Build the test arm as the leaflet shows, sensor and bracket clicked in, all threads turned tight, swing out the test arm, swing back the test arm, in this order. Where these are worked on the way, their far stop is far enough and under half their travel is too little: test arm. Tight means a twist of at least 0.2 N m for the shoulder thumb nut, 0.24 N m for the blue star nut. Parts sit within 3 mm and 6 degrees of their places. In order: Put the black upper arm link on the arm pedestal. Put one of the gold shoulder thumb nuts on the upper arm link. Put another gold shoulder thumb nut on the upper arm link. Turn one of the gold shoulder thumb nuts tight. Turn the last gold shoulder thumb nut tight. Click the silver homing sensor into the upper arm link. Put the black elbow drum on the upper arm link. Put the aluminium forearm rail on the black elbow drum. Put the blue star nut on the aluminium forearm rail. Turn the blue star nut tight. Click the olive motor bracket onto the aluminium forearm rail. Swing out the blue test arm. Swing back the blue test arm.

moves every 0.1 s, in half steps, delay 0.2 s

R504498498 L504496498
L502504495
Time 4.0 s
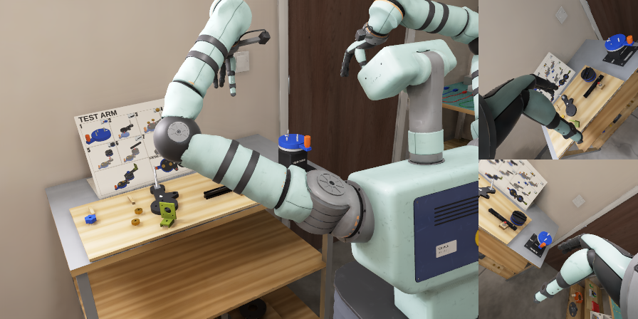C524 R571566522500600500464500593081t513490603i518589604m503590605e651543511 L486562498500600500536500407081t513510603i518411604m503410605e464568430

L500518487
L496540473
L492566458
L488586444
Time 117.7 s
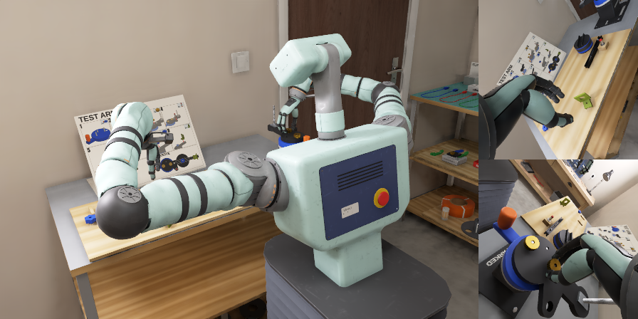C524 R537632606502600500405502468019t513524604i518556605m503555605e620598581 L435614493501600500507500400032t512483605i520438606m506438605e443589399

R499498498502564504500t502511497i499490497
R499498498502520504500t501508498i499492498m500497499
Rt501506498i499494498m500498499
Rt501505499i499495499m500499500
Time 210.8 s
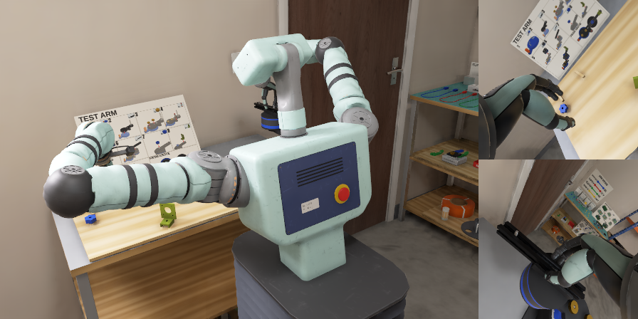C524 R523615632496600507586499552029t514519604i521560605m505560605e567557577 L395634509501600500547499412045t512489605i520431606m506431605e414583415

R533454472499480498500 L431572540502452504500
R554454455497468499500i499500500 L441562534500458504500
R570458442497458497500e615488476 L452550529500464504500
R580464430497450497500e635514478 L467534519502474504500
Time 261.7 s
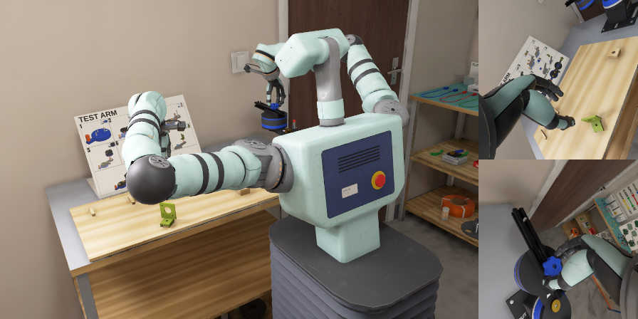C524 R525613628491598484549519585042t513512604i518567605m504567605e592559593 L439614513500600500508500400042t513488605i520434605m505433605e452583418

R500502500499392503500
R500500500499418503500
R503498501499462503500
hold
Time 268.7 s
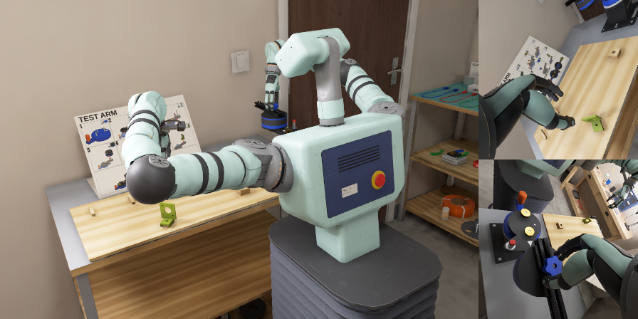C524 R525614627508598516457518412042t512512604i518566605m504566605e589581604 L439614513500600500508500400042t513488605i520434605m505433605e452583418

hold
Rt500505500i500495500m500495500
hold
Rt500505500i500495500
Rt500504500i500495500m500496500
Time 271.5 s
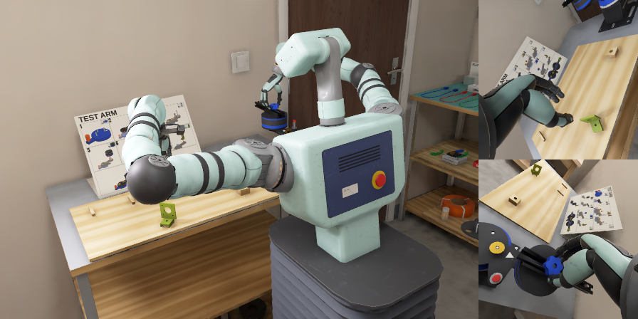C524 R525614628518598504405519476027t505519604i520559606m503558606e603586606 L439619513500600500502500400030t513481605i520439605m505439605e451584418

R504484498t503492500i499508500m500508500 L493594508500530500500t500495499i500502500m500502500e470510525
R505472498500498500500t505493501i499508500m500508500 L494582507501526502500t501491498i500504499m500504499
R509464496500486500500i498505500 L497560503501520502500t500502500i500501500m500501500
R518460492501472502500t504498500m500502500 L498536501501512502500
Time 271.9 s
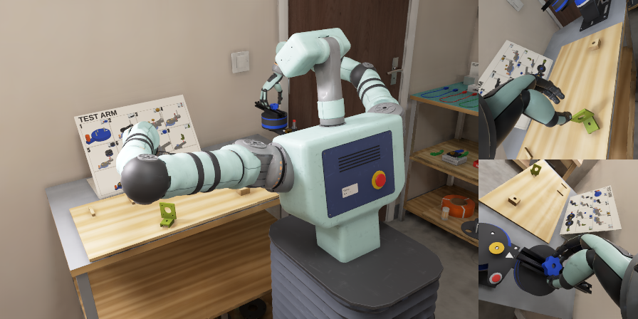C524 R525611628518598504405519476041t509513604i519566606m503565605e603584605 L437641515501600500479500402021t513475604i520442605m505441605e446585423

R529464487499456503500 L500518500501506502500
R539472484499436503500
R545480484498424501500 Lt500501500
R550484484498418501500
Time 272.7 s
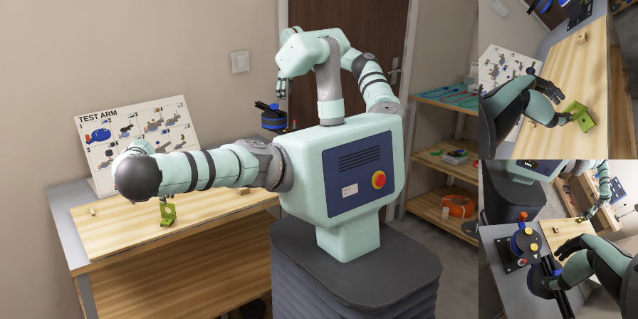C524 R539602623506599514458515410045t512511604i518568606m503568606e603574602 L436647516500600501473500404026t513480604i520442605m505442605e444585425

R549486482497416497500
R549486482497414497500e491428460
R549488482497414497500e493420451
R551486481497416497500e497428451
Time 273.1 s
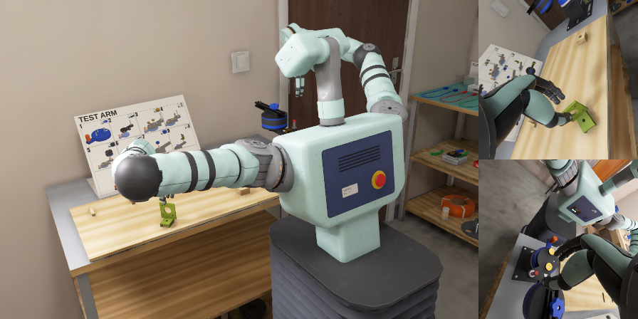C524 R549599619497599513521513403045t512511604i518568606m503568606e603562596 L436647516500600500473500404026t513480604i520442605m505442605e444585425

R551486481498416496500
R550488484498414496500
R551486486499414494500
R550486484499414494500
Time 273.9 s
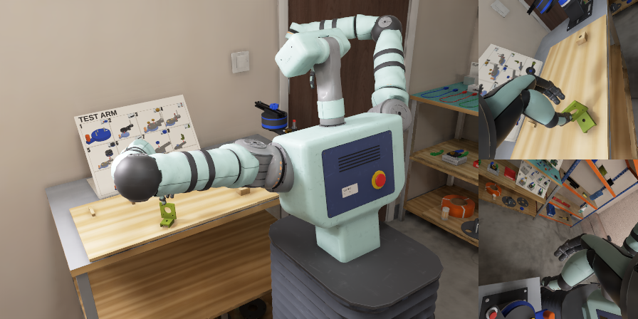C524 R569594612492600500599508494045t512511604i518568606m503568606e616544578 L436647516500600501473501404026t513480604i520442605m505442605e444585425

R547488483503416497500e588534491
R548486485501416497500e593548493
R548486485503416497500e592564495
R547488483503416497500e590580494
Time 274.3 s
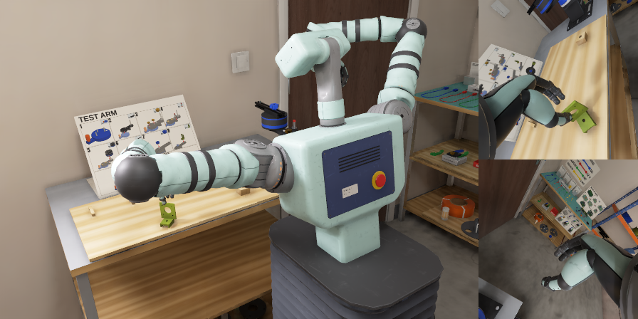C524 R581592608496600497578505562045t512511604i518568606m503568605e636551575 L436647516500600501473501404026t513480604i520442605m505442605e444585425

R546490481503418497500e584592492
R547490483503418497500e576596487
R542492485504426498500
R535500486502442499500
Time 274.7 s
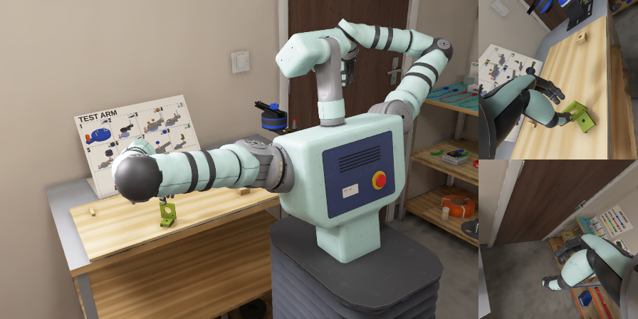C524 R589590604499600499533502594045t512511604i518568606m503568605e655571573 L436647516500600501473501404026t513480604i520442605m505442605e444585425

R524504489500460500500
R513506494500478500500
R505504498500490500500e508510490
Re503498492
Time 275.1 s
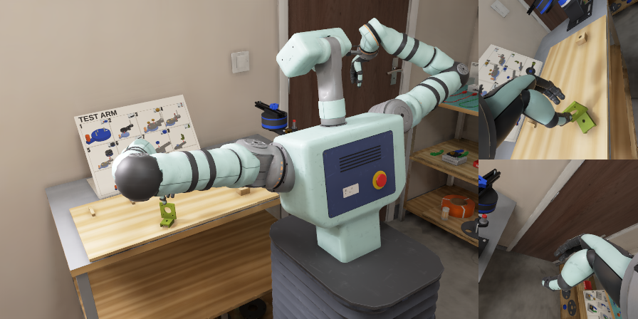C524 R596590602499600500494500600045t512511604i518568606m503568606e663583568 L436647516500600501473500404026t513480604i520442605m505442605e444585425

hold
R501498497
hold
L502500499
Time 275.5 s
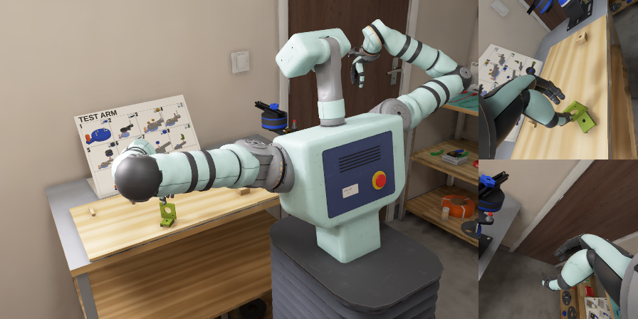C524 R596591602499600500492500600045t512511604i518568606m503568606e663583567 L436647516500600501473500404026t513480604i520442605m505442605e444585425

L500506500
L498516501
L498526501497500499500
L498534501
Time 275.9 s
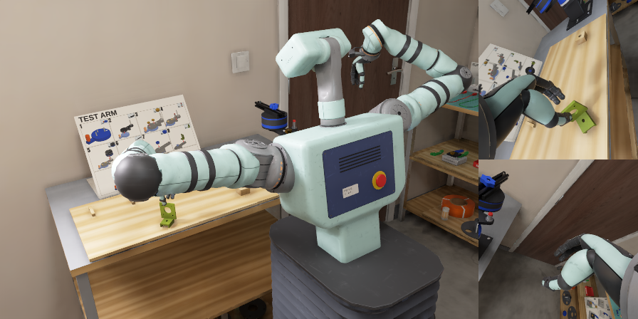C524 R596591602499600500492500600045t512511604i518568606m503568606e663583567 L436649516500600500473500404026t513480604i520442605m505442605e443585426

L499538498
L501536497
L502532499
L502524499
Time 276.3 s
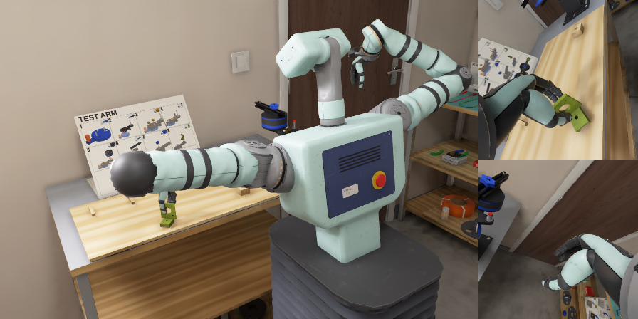C524 R596591602499600500492500600045t512511604i518568606m503568606e663583567 L436658516500600499473499404026t513480604i520442605m505442605e441585429

L501514497
L499506498
hold
L502498499
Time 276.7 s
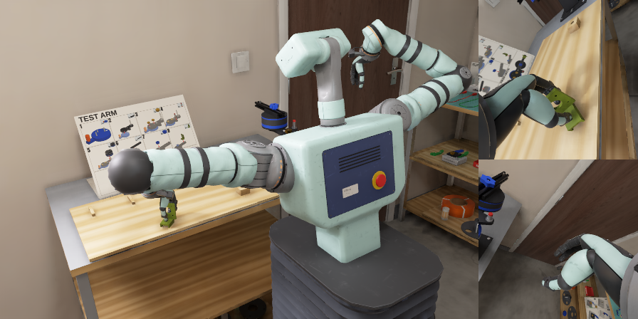C524 R596591602499600500492500600045t512511604i518568606m503568606e663583567 L435662516500600499473499404026t513480604i520442605m505442605e439585431

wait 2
Lt500496500i500505500m500505500
hold
Lt500496500i500505500m500505500
Lt500496500i500505500m500505500
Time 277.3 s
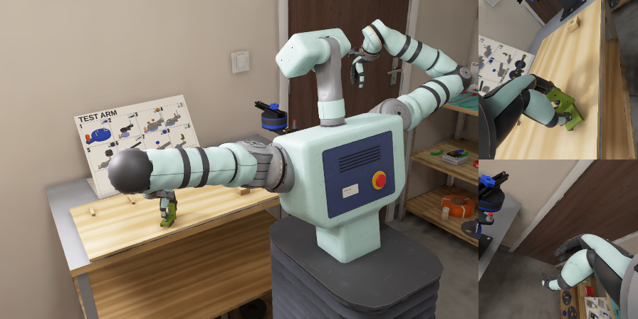C524 R596591602499600500492500600045t512511604i518568606m503568606e663583567 L435662516500600499473499404020t513478604i520445605m505445605e439585431

Li500505500m500505500
Lt500496500i500505500m500505500
Lt500496500i500505500m500505500
Lt500496500i500505500m500505500
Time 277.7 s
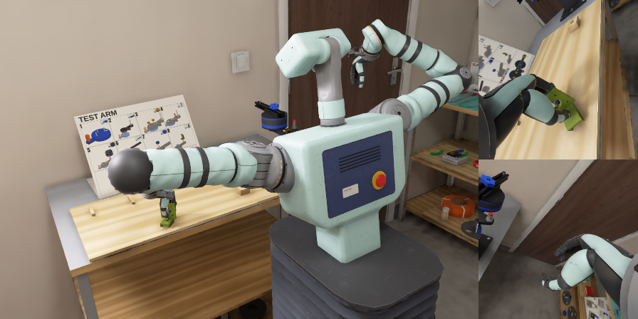C524 R596591602499600500492500600045t512511604i518568606m503568605e663583567 L435662516500600499473499404011t513474604i520451605m505451605e439585431

Lt500496500i500506500m500505500
Lt500496500m500505500
Lt500498500i499502499m500501499
L501498497t501492498i498505498m500503498
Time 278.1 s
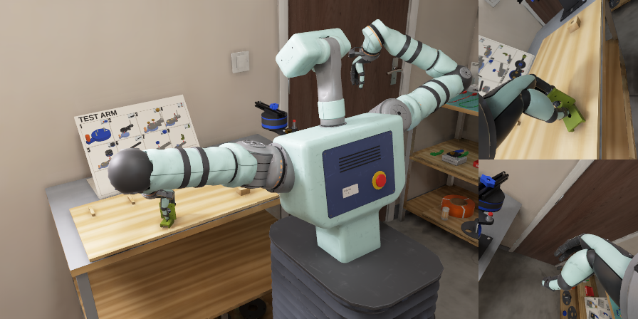C524 R596591602499600500492500600045t512511604i518568606m503568605e663583567 L436662516500600499473499404003t513471605i521456606m506456606e439585431

Lt502484494i498507497m499506496
Lt502479491i497510496m499509495
L502494499t502481492
L502486499t502481492i497512495m499510495
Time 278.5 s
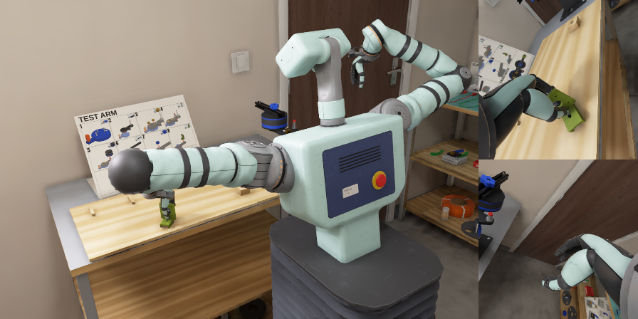C524 R596591602499600500492500600045t512511604i518568606m503568606e663583567 L435662516500600499473499404000t513469604i520456606m505456605e439585431

L501468497
L501444497
L502422499
L501404502e516504477
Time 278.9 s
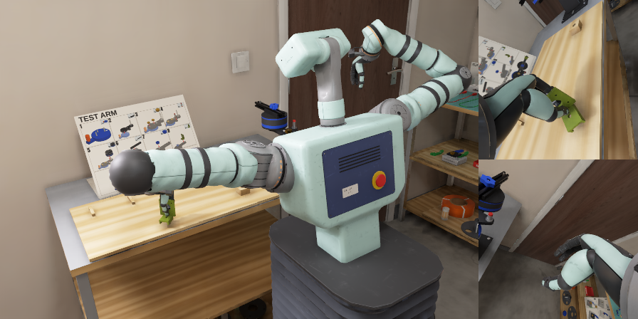C524 R596591602499600500492500600045t512511604i518568606m503568606e663583567 L435653516500600499473499404000t513469604i519457606m507457605e442585428

L500392500e512506483
L500388500e508502490
L502390499e502498499
L500394500e494498507
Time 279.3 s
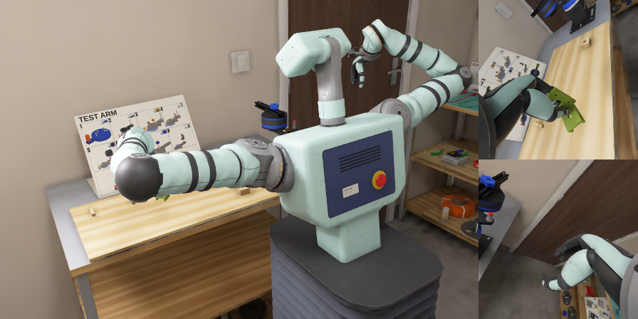C524 R596591602499600500492500600045t512511604i518568606m503568606e663583567 L435630516500600499473499404000t513469604i520457606m507457605e445585424

L500412500
L502440499
L502464499
hold
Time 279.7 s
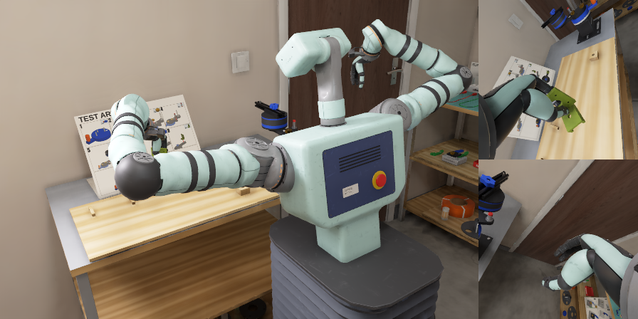C524 R596591602499600500492500600045t512511604i518568606m503568605e663582567 L435614516500600499473499404000t513469604i520457606m507456605e444584425

Li498510496m498510495
L502498499
hold
Lm497511494 B500496500
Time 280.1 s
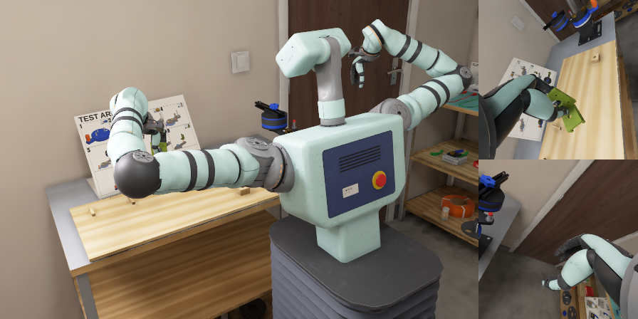C524 R596591602499600500492500600045t512511604i518568606m503568605e663582567 L435613517500600499473499404000t513469604i521457606m508456605e444584426

B500486500
R507500501500500500500 B500473500
B500461500
R516502506 B500450500
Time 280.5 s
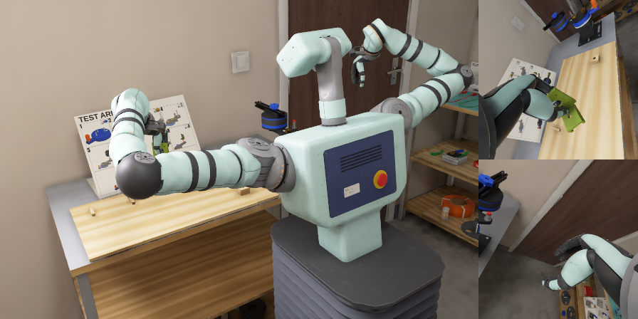C524 R602591605500600500492500600045t512511604i518568606m503568606e669583570 L441614520501600500473500404000t513469604i521457606m506457605e449584429

B500443500
B499441500
B499443500
B500448500
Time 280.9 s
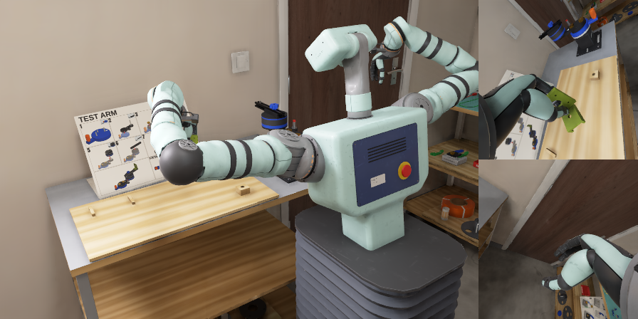C524 R623591617499600500492500600045t512511604i518568606m503568606e690583582 L462613532500600499473499404000t513469604i521457606m506457605e470584441

B500456500
B500468500
B500482500
hold
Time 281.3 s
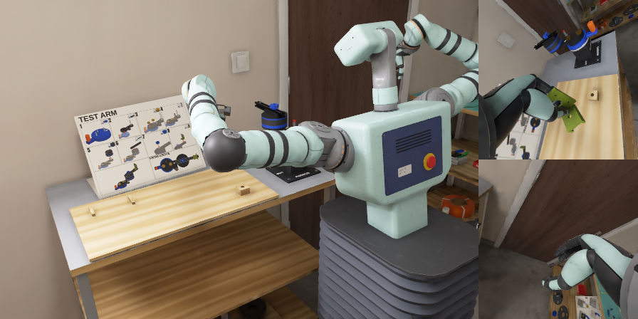C524 R641592627499600500492500600045t512511604i518568606m503568606e706582591 L480613542500600499473499404000t513469604i521457606m506457605e487584450

hold
hold
hold
hold
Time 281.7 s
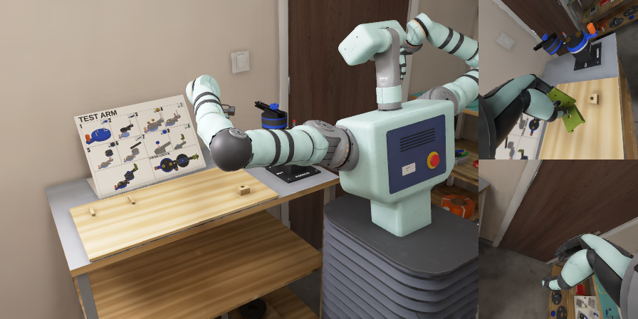C524 R639591626500600500492500600045t512511604i518568606m503568605e707582592 L479614541501600499473500404000t513469604i521457606m506457605e488584451

hold
hold
hold
hold
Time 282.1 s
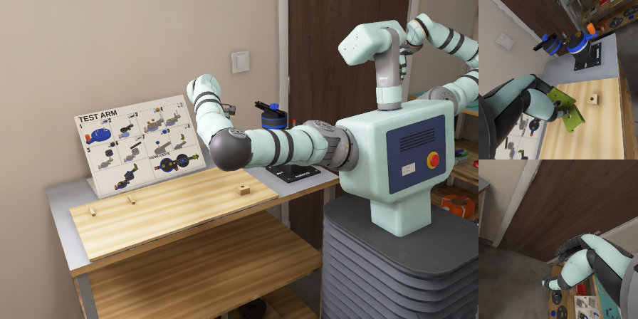C524 R641591627499600500492500600045t512511604i518568606m503568605e708582592 L480613542500600499473499404000t513469604i521457606m506457605e488584451

hold
L505496511500498500500
L511494528500494500500
L518492553500490500500
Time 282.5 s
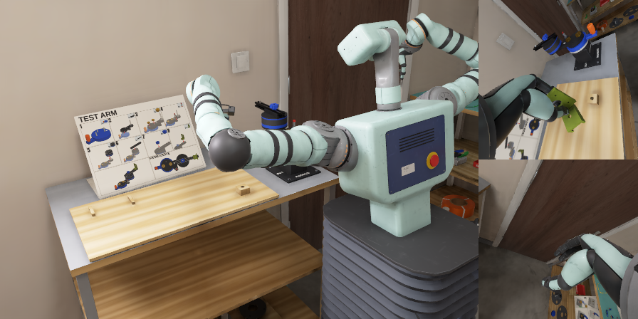C524 R640591627500600500492500600045t512511604i518568606m503568606e708582592 L480613543500600499474499403000t513469604i521457606m506457605e487584452

L522490578501486502500
L530488599501480502500
L534488612502478499500
L536486618503478501500
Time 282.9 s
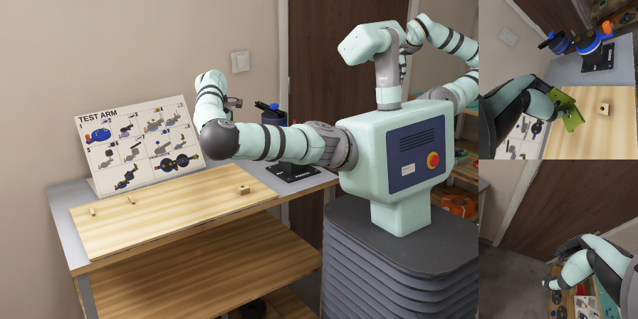C524 R640591627500600500492500600045t512511604i518568606m503568605e707582592 L484612559500600498484498401000t513469604i521457606m506457605e479580465

L536486618503476501500
L536486618503476501500e482478625
L534486618503476501500e496474627
L534484618503476503500
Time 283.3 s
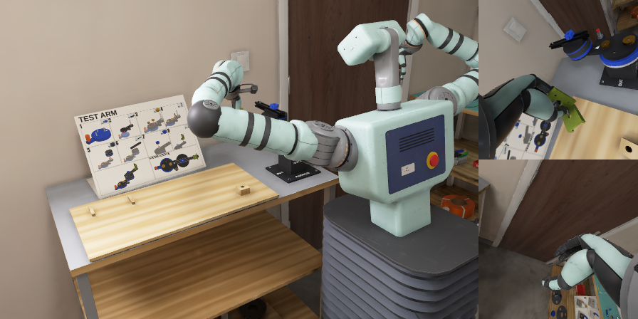C524 R640591627500600500492500600045t512511604i518568606m503568606e707582592 L493610588501600498504498400000t513469604i521457606m506457605e473576491

L536486618505478502500
L535486616503478501500
L534486618503476501500
L534486618503476503500
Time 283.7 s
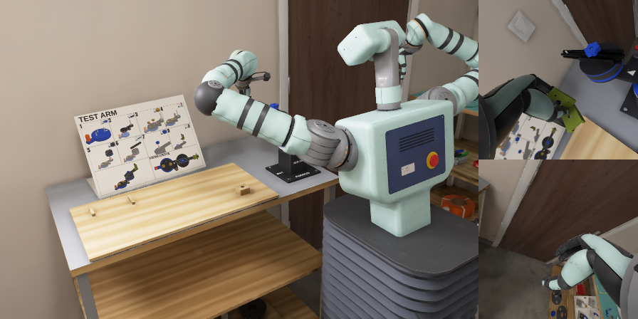C524 R640591627500600500492500600045t512511604i518568606m503568605e708583592 L499608611501600498518498402000t513469604i521457606m506457605e477571519

L533488617503476503500
L533488615503476503500
L533488610503478503500
L527496593505482502500
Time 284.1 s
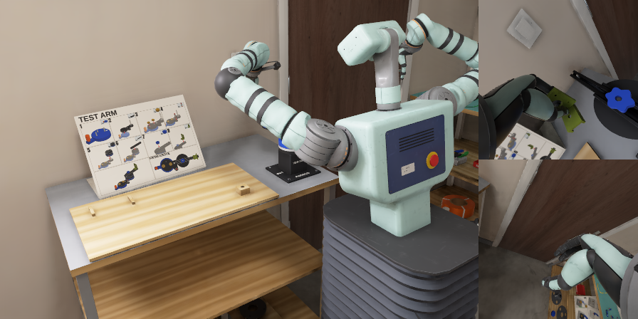C524 R640591627500600500492500600045t512511604i518568606m503568606e708583592 L507605637501600498536498407000t513469604i521457606m506457605e492570545

L519502570505486502500
L510504542503490501500
L503506516503494501500
L499502503t503480492
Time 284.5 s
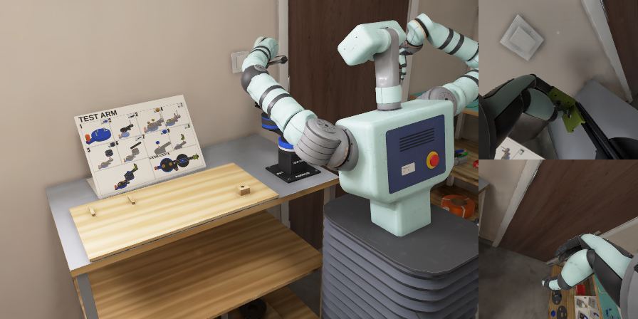C524 R641591627499600500492500600045t512511604i518568606m503568605e708583592 L512606654501600499546499411000t513469604i521457606m506457605e509574560

L499498498
hold
hold
hold
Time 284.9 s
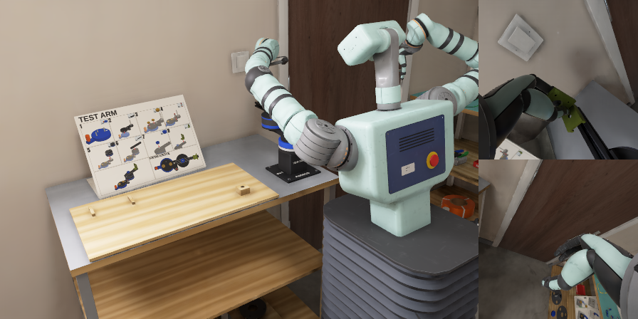C524 R640591627499600500492500600045t512511604i518568606m503568606e708583592 L512607655500600500546500411000t513469604i521457606m506457605e509574561

hold
L498496495
L497496493
L497498493
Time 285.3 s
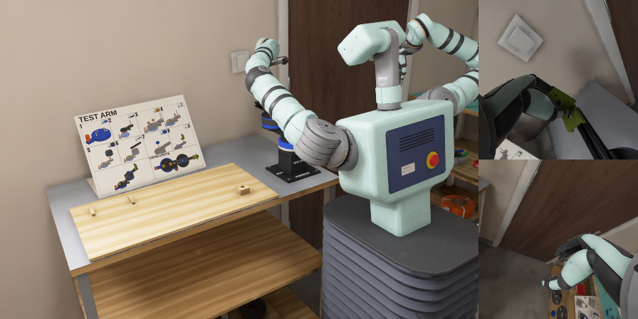C524 R640591627499600500492500600045t512511604i518568606m503568606e708583592 L512607655500600500546500411000t513469604i521457606m506457605e509574561

hold
hold
hold
L498500496503500503500
L498502496509498505500
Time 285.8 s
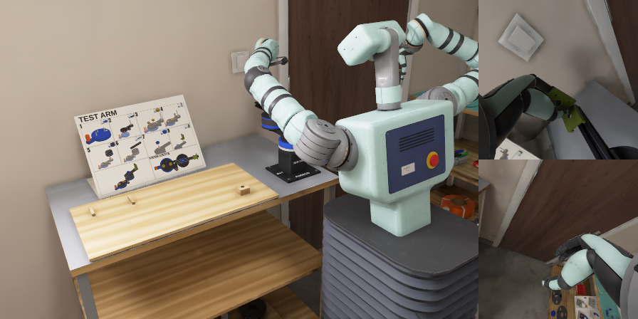C524 R640591627499600500492500600045t512511604i518568606m503568606e708583592 L512607655500600500546500411000t513469604i521457606m506457605e509574560

L498506495508498503500
L499506494505500502500
hold
L501498497500500500500
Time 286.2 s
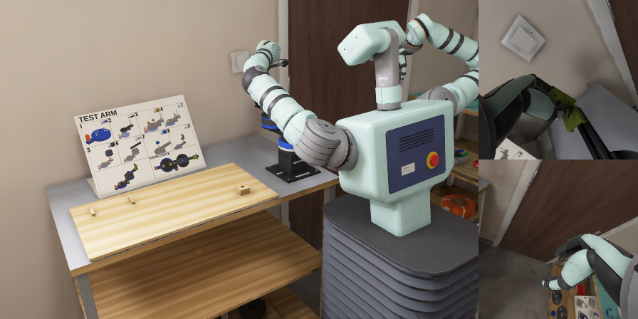C524 R640591627499600500492500600045t512511604i518568606m503568606e708583592 L511608655498600505547505412000t513469604i521457606m506457605e506574559

L501498497
Le506498504
hold
hold
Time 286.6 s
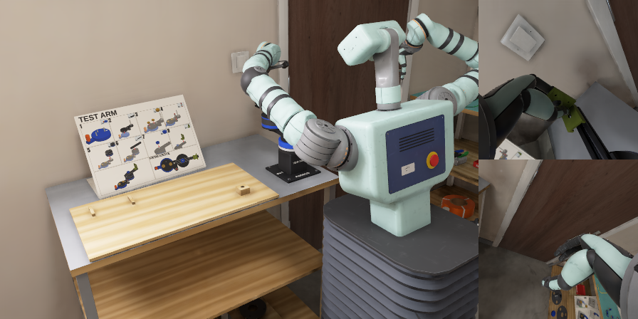C524 R640591627499600500492500600045t512511604i518568606m503568605e708582592 L512609655497600505547506412000t513469604i521457606m506457605e506574559

L498500495
L497500497500502500500
L497502497
L500506496
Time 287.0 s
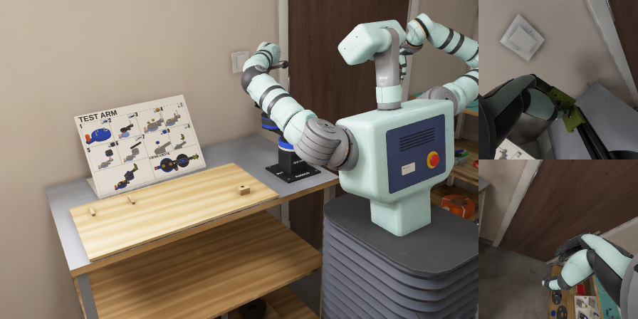C524 R640591627499600500492500600045t512511604i518568606m503568606e708582592 L511609654497600505547506412000t513469604i521457606m506457605e506573559

L500508496
L498508496
L500508496
L500506496
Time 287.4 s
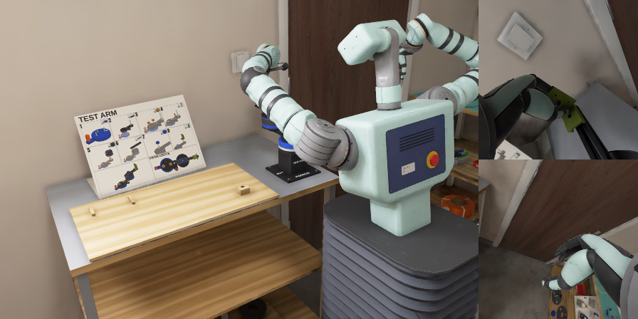C524 R640591627499600500492500600045t512511604i518568606m503568606e708582592 L511611655497600505546506411000t513469604i521457606m506457605e505574559

hold
hold
hold
L501504497t504474487i496513494m498514491
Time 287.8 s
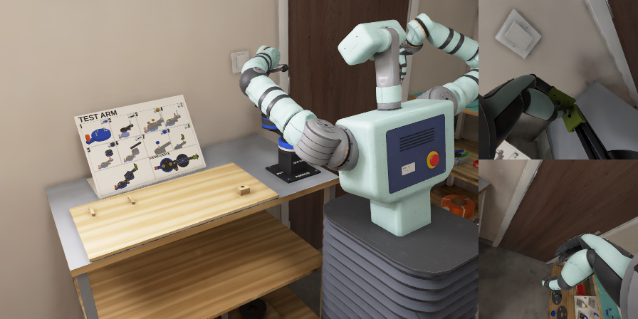C524 R641591627499600500492500600045t512511604i518568606m503568606e708582592 L511612654498600505546506412000t513469604i521457606m506456606e505575558

L501508497t504473486i495514494m498515491
L499512498
L499516498i493512495
L501520497
L499524498i492514493
